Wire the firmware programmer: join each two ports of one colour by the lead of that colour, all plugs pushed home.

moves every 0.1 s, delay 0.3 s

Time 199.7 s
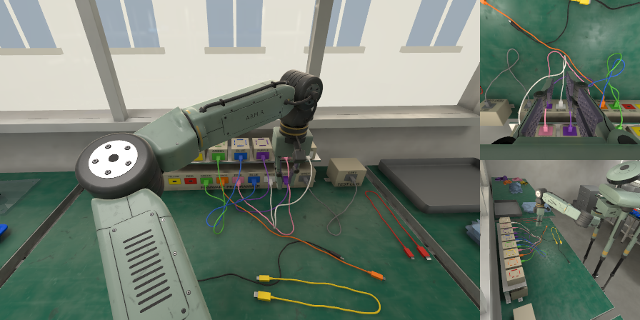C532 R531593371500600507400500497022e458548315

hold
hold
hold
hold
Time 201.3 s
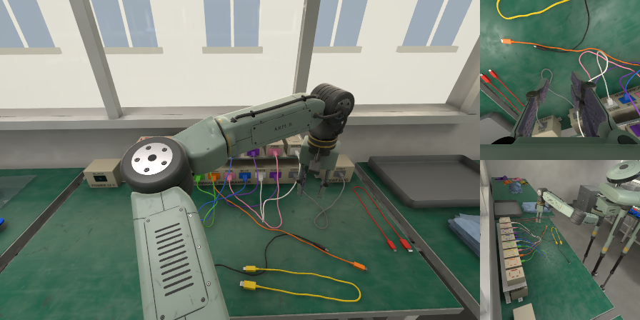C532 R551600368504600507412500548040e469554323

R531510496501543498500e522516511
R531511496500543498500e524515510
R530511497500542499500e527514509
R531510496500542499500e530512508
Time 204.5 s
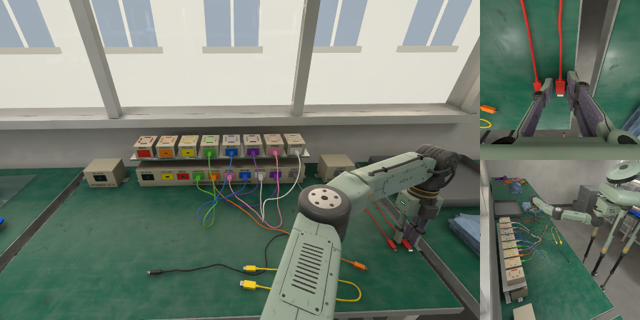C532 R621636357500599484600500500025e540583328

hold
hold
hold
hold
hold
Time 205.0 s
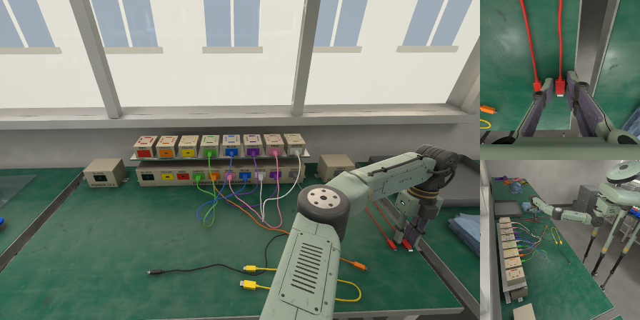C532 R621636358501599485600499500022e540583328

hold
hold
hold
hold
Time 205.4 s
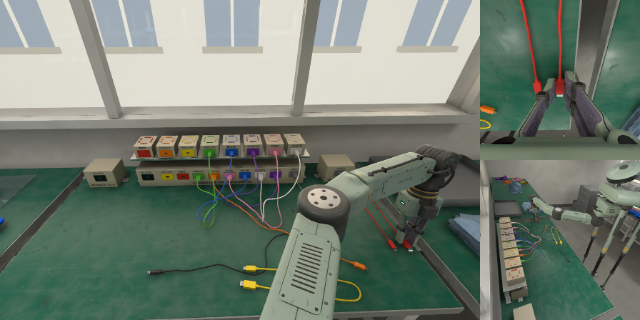C532 R621637358501599485600499500017e540583328

R499492500
R497482501500499500500e498488501
R489468503500496500500e490482504
R477460505500491500500e475479508
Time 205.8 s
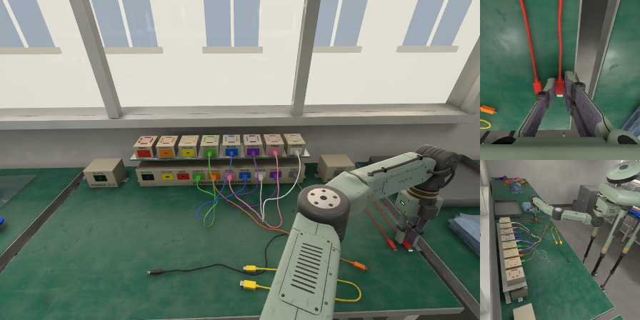C532 R621637357501599485600499500016e540583328

R463460508499486500500
R453466511499482500500
R448470512499479500500
R446473512499477501500e447488506
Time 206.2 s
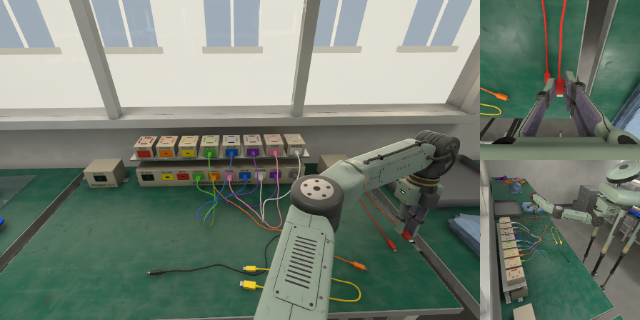C532 R616625359502599485600499507016e534576330

R445475512499474501500e446486502
R446476512499472500500e448488499
R446478512499470500500e448490495
R446479512499469501500e451492492
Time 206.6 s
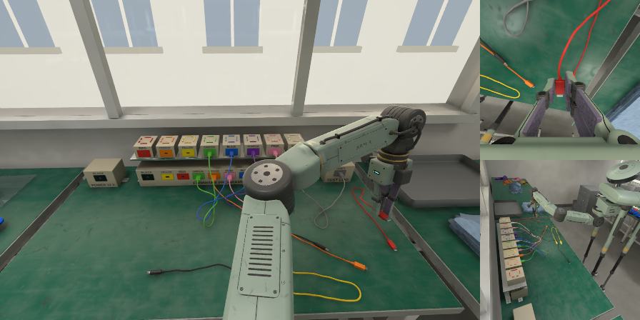C532 R594611364506599486593499537016e511571334

R446483511500468501500e452492489
R446487511500468501500e453492486
R445490512499467500500e453493483
R446493512499467500500
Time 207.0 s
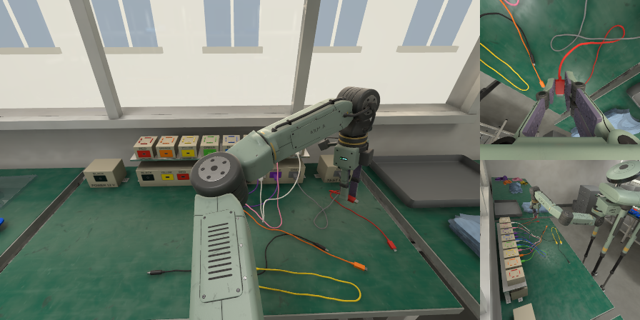C532 R571601369512599490568499574016e488567332

R445497512500465501500
R447499511500466501500e463498480
R445500512500466500500e465494478
R446500512500466500500e468494477
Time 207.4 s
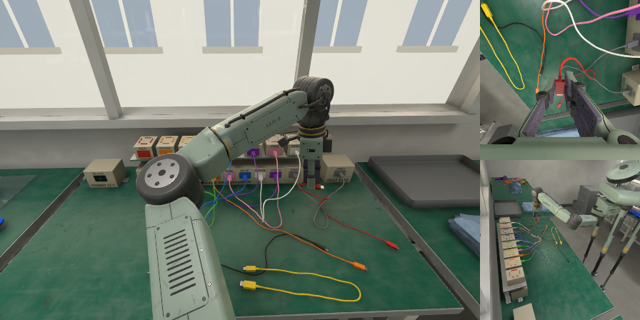C532 R544596375516599497518500598016e464564324

R447502512500467500500e472498479
R446504512500467501500e475498479
R445507512500467501500e477498479
R445510512500467500500e479502481
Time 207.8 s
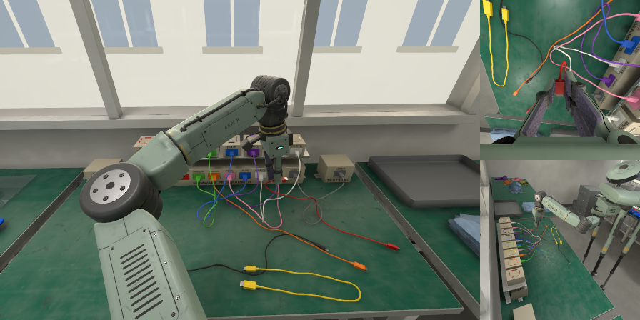C532 R520596380515599506466500594016e449562314

R445513512500468500500e481503482
R446516512500470500500e484503484
R446517512500471501500e486505486
R446519512500473501500e488507488
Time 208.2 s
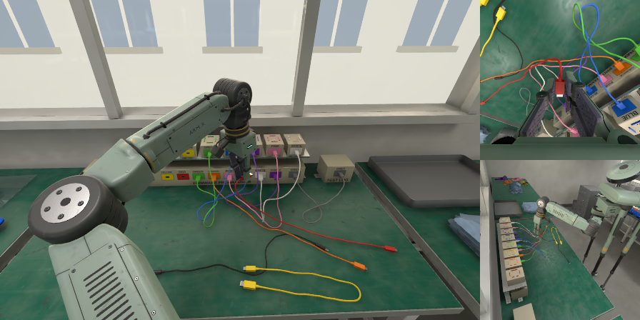C532 R499599385511599511429500571016e441562307

R445521512500475501500e490508490
R445522514500477500500e493509494
R449522517501480500500e497509500
R452524521501483501500e502510506
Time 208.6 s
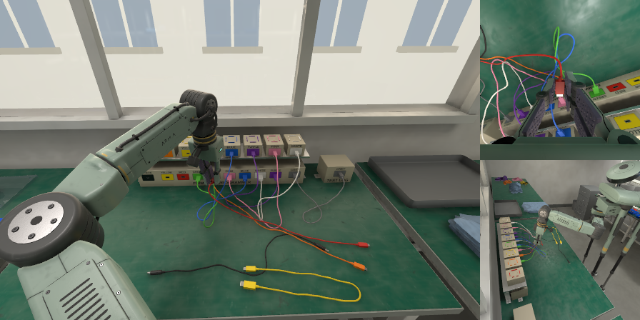C532 R476607390505599514406500534016e435565301

R463524525501488501500
R475522527500493501500
R487518526
R496515524
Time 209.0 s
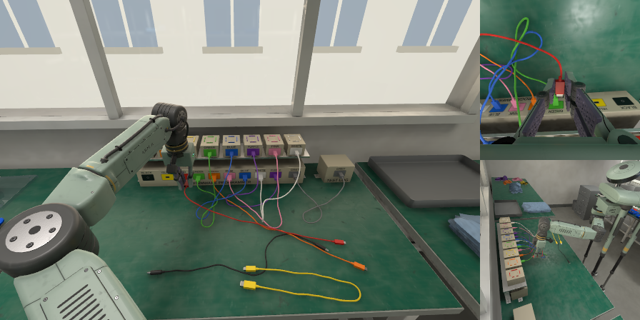C532 R453617398501599515400500503016e434569301

R500510518
R501505511
R501502505
hold
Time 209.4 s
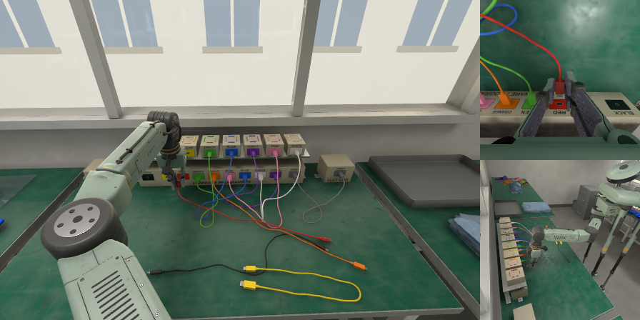C532 R445625408500599514400500496016e441574310

hold
hold
hold
hold
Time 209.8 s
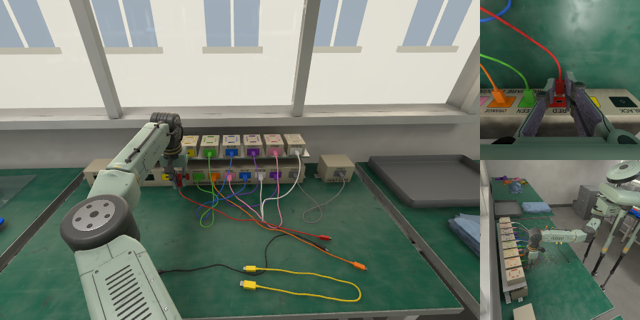C532 R445626411499599515400499497016e444575312

hold
R500500504501500500500
R500500508501500499500
R500500508
R500500507
R500499506
R500499505
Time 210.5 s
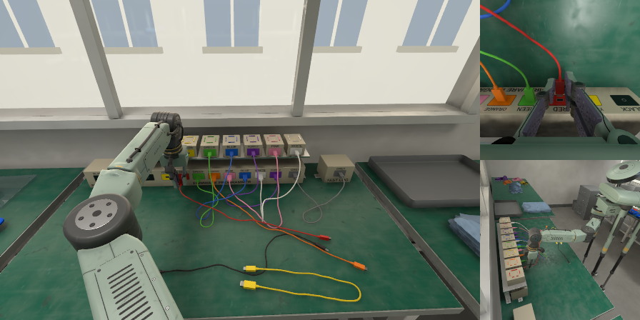C532 R445626413500599516400500497016e445575313

R500500506
R500500508
hold
hold
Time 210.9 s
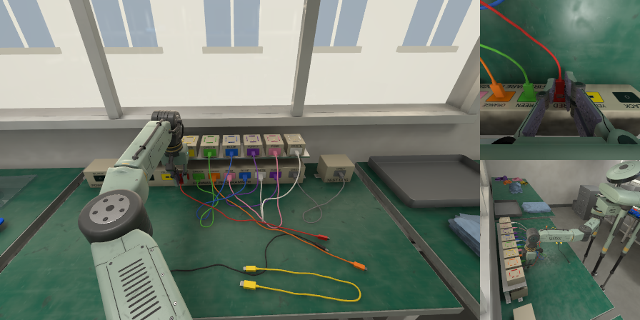C532 R445626415500599515400501497016e448575316

R500500503
R500500498
R500500495e487497489
R500499493
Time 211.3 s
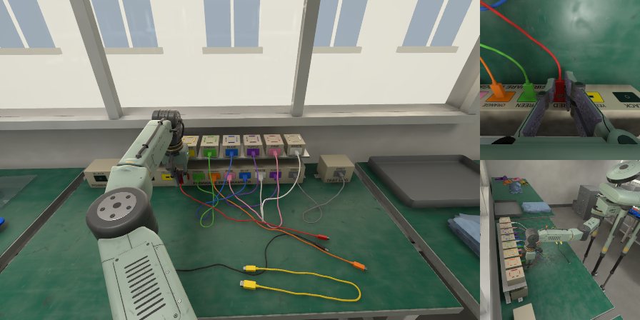C532 R445626415500599513400501498016e450575318

R500499495
R500500498
hold
hold
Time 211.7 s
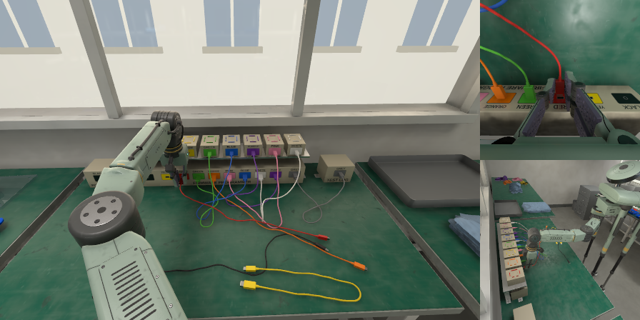C532 R446626413500599516400500497016e445574313

R499500502
R499501503500500501500
R499501503
R499500503
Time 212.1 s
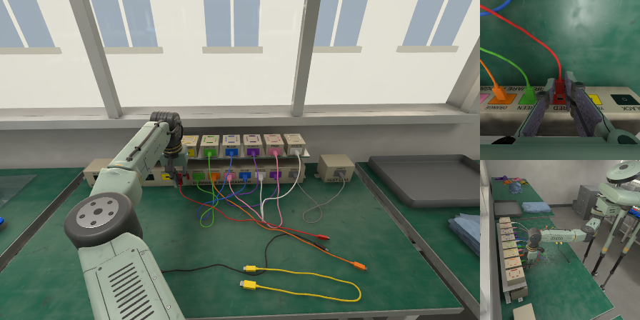C532 R445626413500599516400501497016e445574313

R500500504
R501500505
R500500505
R499500506
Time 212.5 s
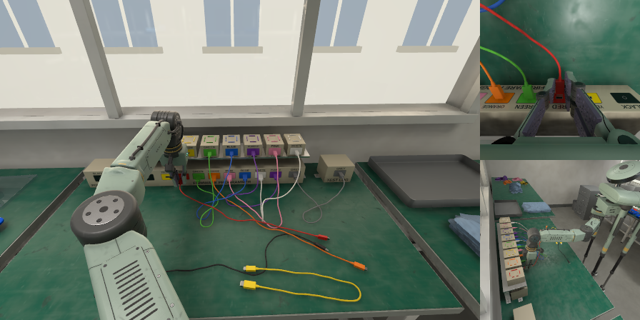C532 R445626414499599516400500497016e446575314

hold
hold
R500501506
R500501508
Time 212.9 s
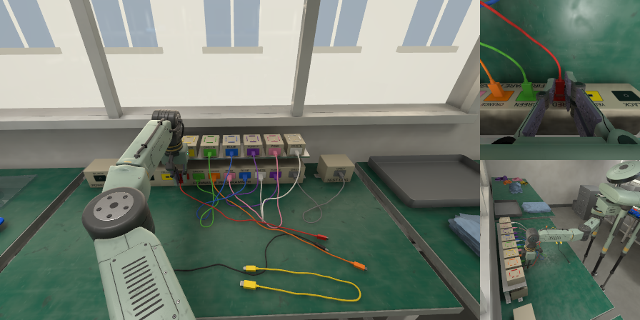C532 R445626416499599515400500497016e449575317

R500501509
R500501510
hold
R500501507
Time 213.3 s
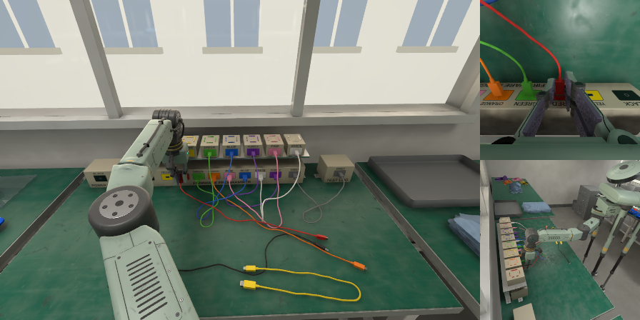C532 R445626416499599514400500497016e451575318

hold
hold
R500501502
R500501499
hold
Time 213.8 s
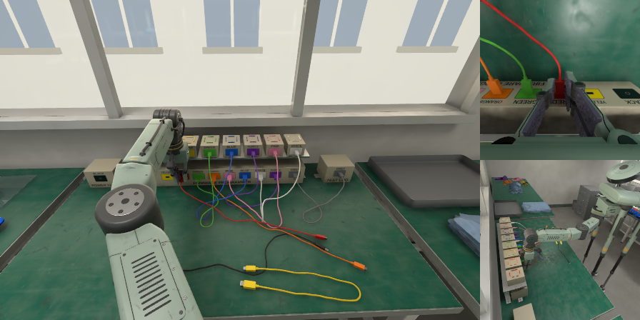C532 R445626417499599514400500497016e452575319

R500500499
R500500499
hold
R500500499499500500510
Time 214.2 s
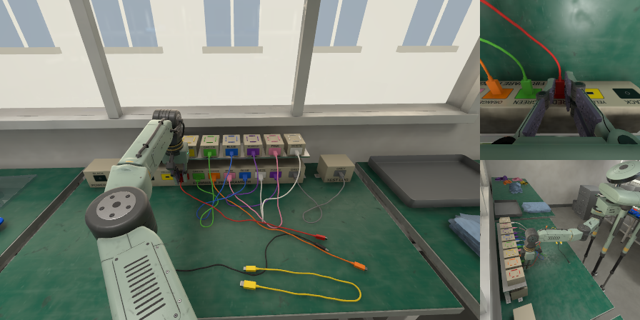C532 R445626417499599516400500497016e450575317

hold
hold
hold
hold
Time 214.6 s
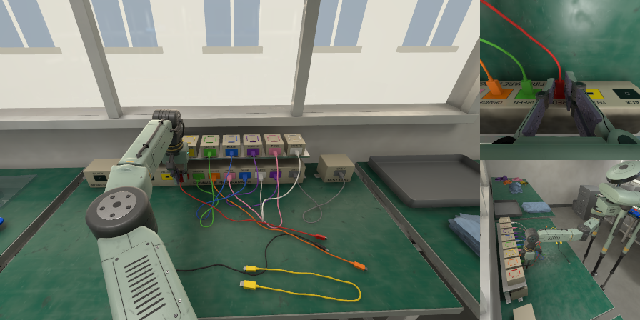C532 R445626417499599515400500497023e450575317

hold
R501493497
R502484492500499500514
R508475481500498500500
R516470471500496500500e474481474
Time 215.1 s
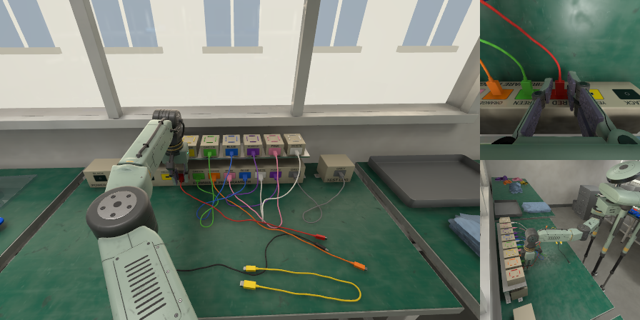C532 R445626416499599515400500497026e450575317

R523468465500491499500e475478472
R528469460500486499500e478477472
R530474458499482500500
R532479456499480499500
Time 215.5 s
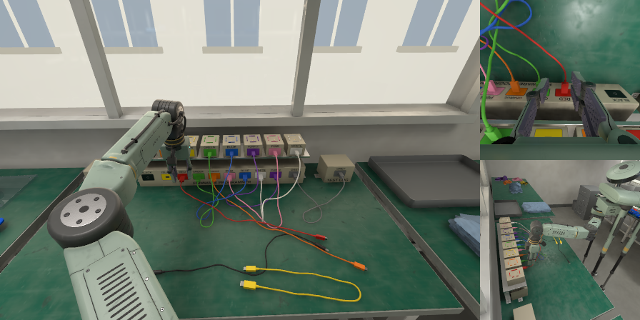C532 R450615407498599516400499492041e443570310

R533488455499478499500
R533496455499476499500e491486481
R533506456499475499500e493487483
R532513457499474499500e495491487
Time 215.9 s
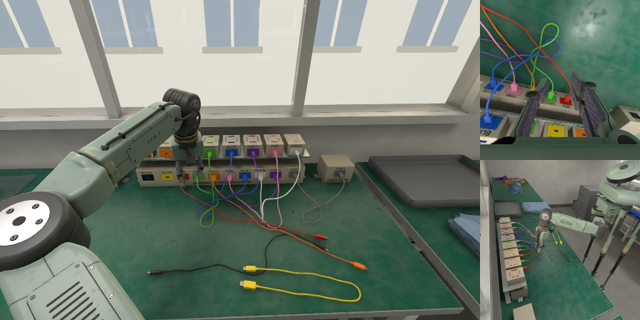C532 R463605389494599515406500465040e434561298

R532520457499473499500e496496491
R530522459499474500500e498497495
R531521458499475500500e500495497
R532519457499475499500e502494499
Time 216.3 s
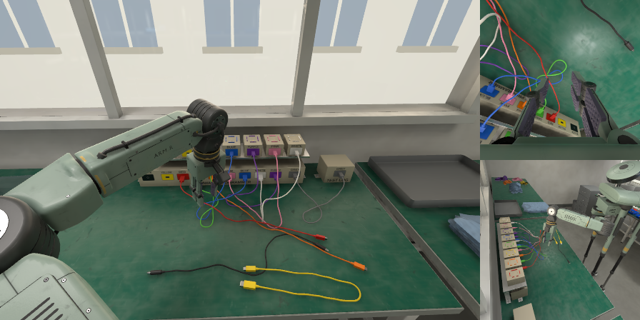C532 R477608370489599512426500433040e430556290

R533518456499476499500e503493501
R533516456499478499500e504495504
R533513456499481499500e503509510
R532511458500485500500e503511512
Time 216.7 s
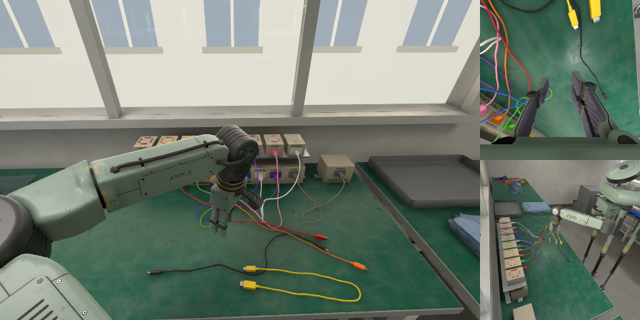C532 R491617351485599507456500410040e430554288

R527509464500489500500
R521506472499493499500
R515504480499496499500
R509502489
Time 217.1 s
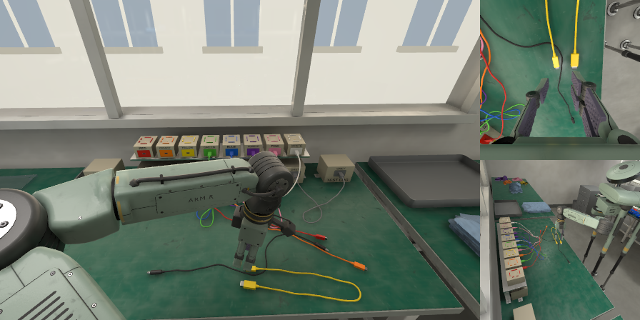C532 R504622332484599504480501402040e432555292

R504501495
R501501498
hold
R500500500
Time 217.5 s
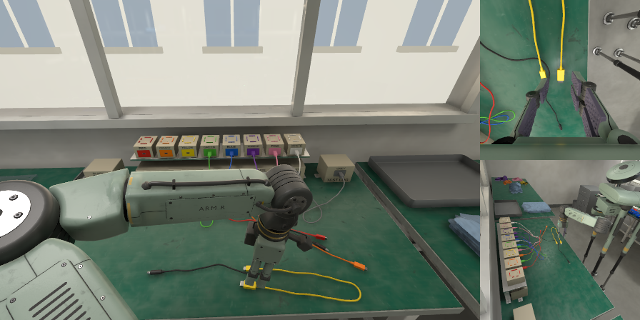C532 R510624325484599502486500401040e434554295

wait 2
R499508500500500500487
R498517500
R498522500500501500500
R498524500
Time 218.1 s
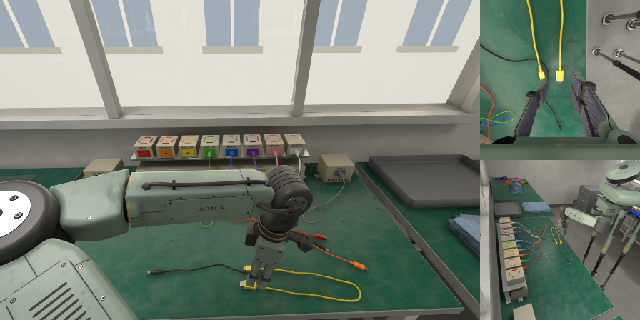C532 R510624325484599502486500401040e434554295

R499519500
R500514500
R500508501
R500504500
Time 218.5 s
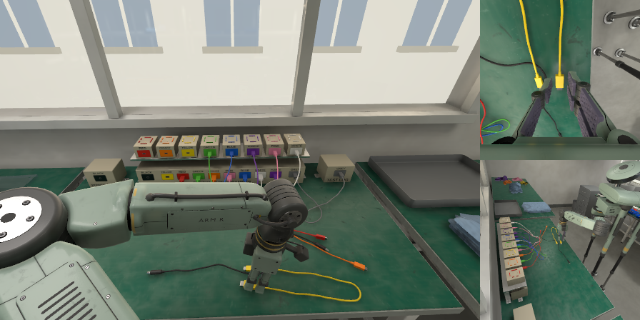C532 R509634324484599502485500401027e433559296

hold
R500501500500500500473
hold
hold
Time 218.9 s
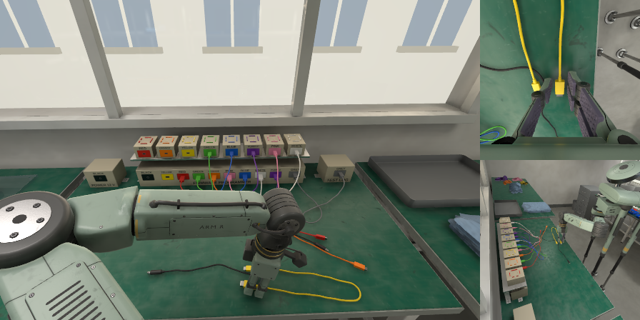C532 R509637325484599502485500401027e433560297

hold
hold
hold
hold
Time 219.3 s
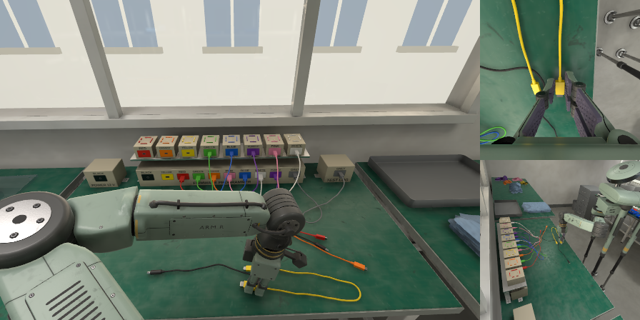C532 R509637324484599502485499401017e433561297

hold
hold
hold
R499492501e500493497
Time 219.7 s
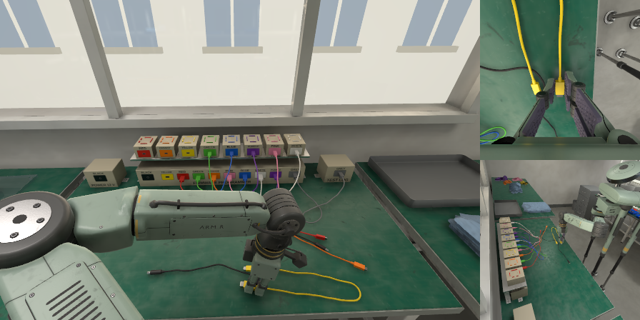C532 R509637324484599502485499401016e433561297

R498482503501501500500e500488494
R491469508500504500500
R483463515500507500500
R473464525500511500500
R464469533500515500500
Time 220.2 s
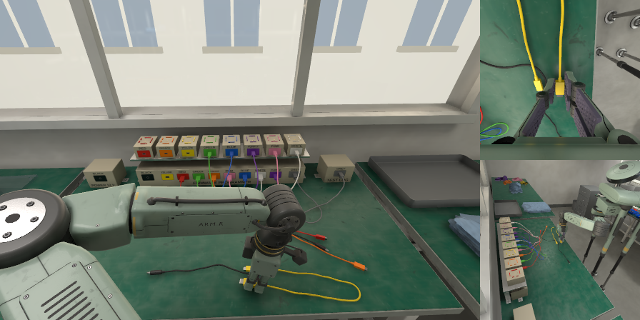C532 R509633325484599503484500401016e433558296

R459475537500519500500e488504480
R458479538500521501500e490505484
R459483537500522501500e492507489
R458486538501524501500e493510492
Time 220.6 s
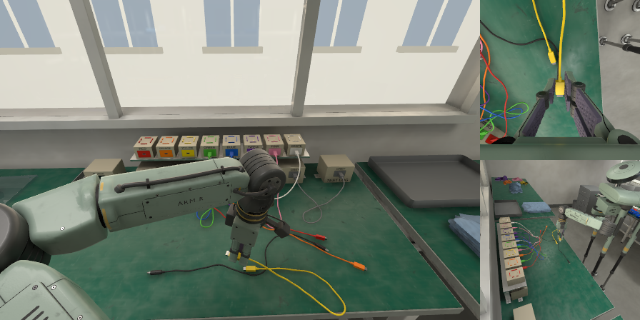C532 R498618335486599505468500405016e428556287

R458489538501525501500e495509495
R457491538501525501500e497510499
R458495538500525501500e498511502
R457499539500525500500e500512507
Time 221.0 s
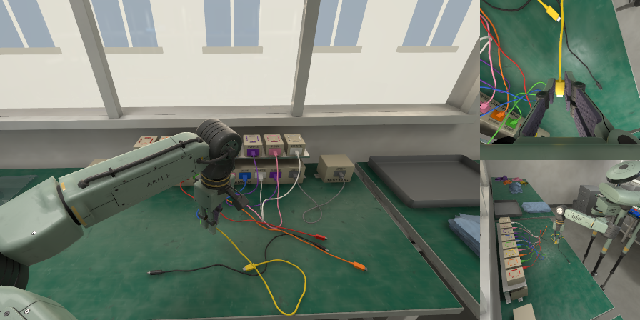C532 R480610351488599509439500421016e424560281

R457504540501525500500e501513509
R458508539501524501500e503513512
R458513539501522501500e506513517
R459518540501520501500e509513521
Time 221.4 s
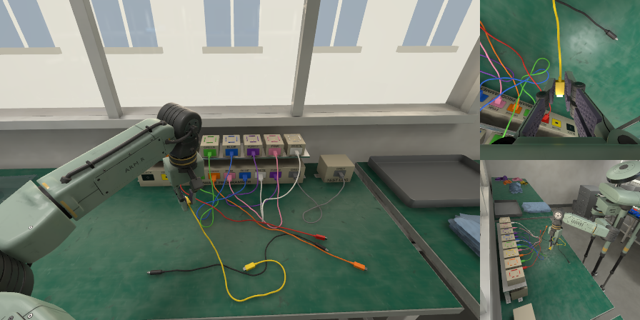C532 R461607368493599512414500449016e424564283

R461522541501517501500e512514524
R466523542501515501500e517513529
R475522541501510501500e522509532
R485521537501505501500
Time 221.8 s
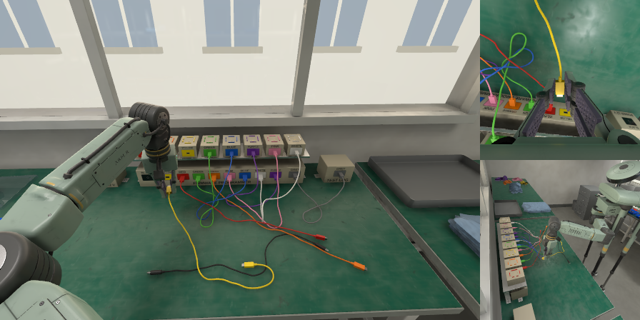C532 R443612385498599514402500480016e426570290

R493518531
R497515525501501501500
R499510518
R501506511
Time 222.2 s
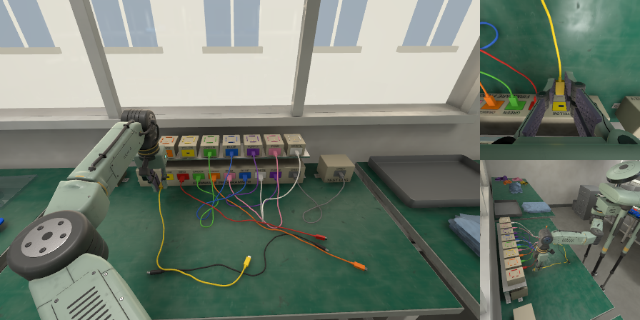C532 R431621402500599514400501496016e436575304

R501503505
hold
hold
hold
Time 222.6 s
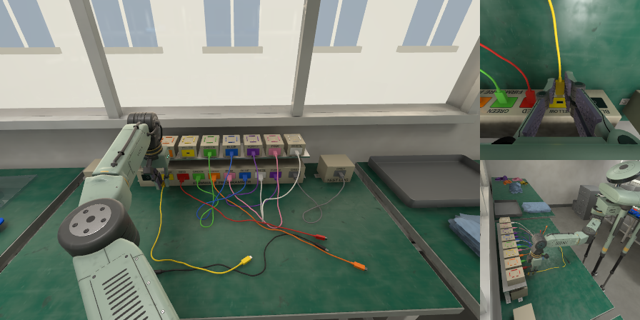C532 R430626410500599515400500497016e443577312

hold
R500500505501500500500
R500500508502500500500
R500500508
R499500507
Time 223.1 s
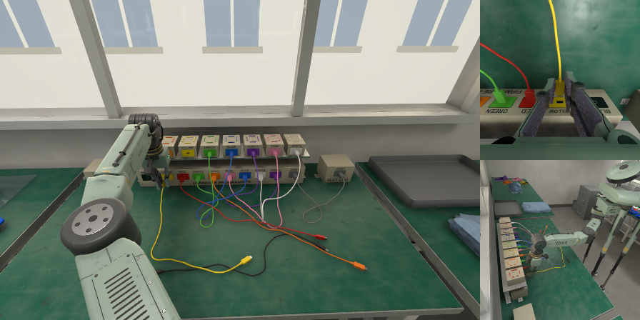C532 R430626411500599516400500497016e444577313

R500500506
R500500505
R500500505
R500500506
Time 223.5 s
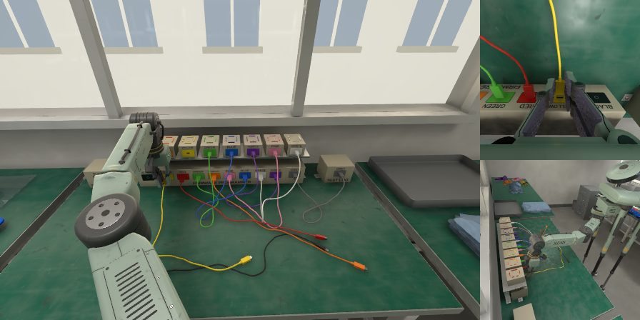C532 R430627414500599517400500497016e448577316

R500500505501500501500
hold
hold
R500500506
